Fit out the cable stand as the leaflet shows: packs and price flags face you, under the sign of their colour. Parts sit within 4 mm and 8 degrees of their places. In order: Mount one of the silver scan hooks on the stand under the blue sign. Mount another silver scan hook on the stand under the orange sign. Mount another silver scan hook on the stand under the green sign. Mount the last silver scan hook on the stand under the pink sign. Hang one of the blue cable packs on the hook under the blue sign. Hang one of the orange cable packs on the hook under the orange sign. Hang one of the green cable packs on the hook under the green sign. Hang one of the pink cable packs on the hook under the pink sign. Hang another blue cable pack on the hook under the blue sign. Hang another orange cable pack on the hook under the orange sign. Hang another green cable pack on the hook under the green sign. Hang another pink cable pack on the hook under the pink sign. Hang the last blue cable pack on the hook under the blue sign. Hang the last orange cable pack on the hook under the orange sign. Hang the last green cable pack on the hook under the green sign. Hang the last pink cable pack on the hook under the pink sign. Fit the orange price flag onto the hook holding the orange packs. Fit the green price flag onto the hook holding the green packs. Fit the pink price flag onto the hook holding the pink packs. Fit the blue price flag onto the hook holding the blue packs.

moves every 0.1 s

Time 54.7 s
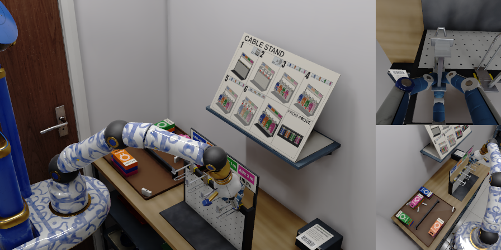C532 R541765546532591526482479596006t500492646i508505647m487509647e446705561

R500500500502500496500t500497500i502501500m499501500
Rt500493500i506503500m495502499
Rt500491500i508504500m493503499
Rt500492501i507504500m495501500
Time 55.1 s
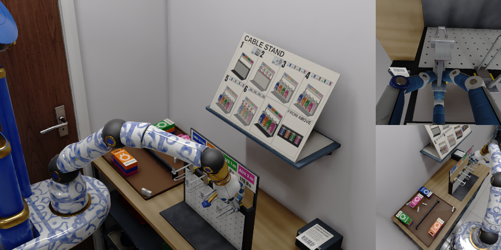C532 R542765546534590527481478596018t500485646i513507646m483511646e445704561

Rm499500500
R499498500m502498500
R499487499
R496475498500501500500t500496500i503502500m498501500
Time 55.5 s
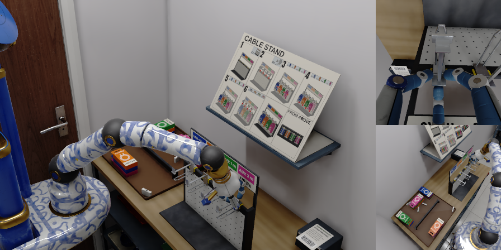C532 R541761546534590527481478596022t500481647i516509646m484510646e444704561

R485467498500506502500t500491500i508505500m493504500
R472464500500514504500t500486500i512507500m488507500
R460465506500522507500t500483500i515509500m485508500
R453468511501528509500t500482500i516509500m484509500
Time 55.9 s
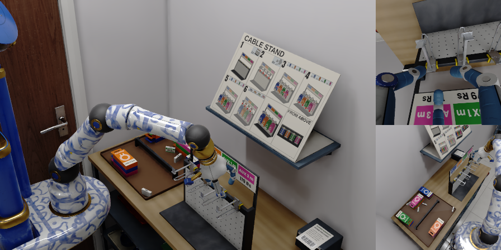C532 R528746547534592518507478597051t500465647i529517647m471517646e434693567

R450476516501531509500t500482500i517510500m483510500
R448484520502532509500t500484500i515509500m485509500
R448492524503532510500t500490500i510506500m490506500
R448499527503531510500
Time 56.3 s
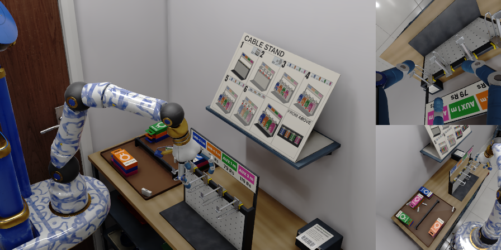C532 R505740556528596507554479581088t500448647i545526647m455526646e414681579

R449506530503531510500
R450511533503532511500
R454515537504532511500
R458518540504531510500
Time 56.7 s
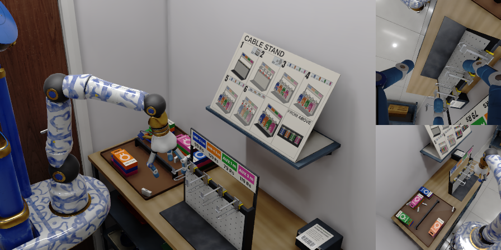C532 R484745570516599501588486546089t500447647i546526647m455526646e396676586

R463520544503531509500
R469522548502531509500
R480524552502530509500
R490524554502529508500
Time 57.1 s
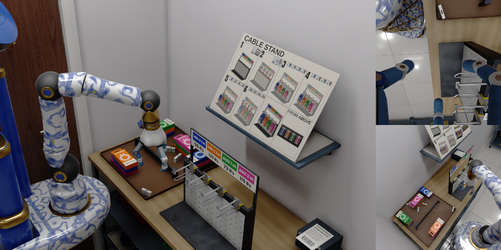C532 R472755591503600498600497501090t500447647i546526647m455526646e389676588

R501524555503526506500
R510524555503523504500
R519523553502521503500
R525523552502519502500
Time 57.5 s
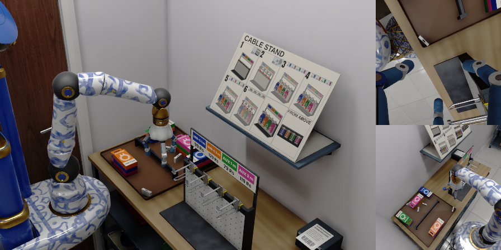C532 R477765614497600500594503467090t500447647i546526647m455526646e402677591

R529523550502517501500
R531523549502516500500
R534523548502516500500
R536523547502515499500
